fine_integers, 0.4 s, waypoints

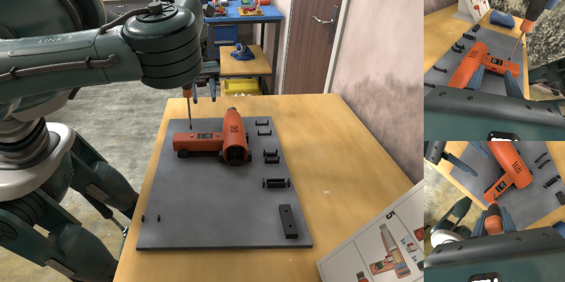R 351 70 242, -1 0 -100, 85 -53 0, 28. L 388 169 132, 10 -89 -45, -99 -11 -1, 44. Base. Camera 419 -579 497, -2 82 -57, 100 -1 -4
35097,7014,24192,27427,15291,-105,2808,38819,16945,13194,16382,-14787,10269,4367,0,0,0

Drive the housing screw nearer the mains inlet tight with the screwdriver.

35086,7032,23666,24782,19287,-97,1820,38805,16933,13210,16396,-14809,10254,4367,-17,-9,0
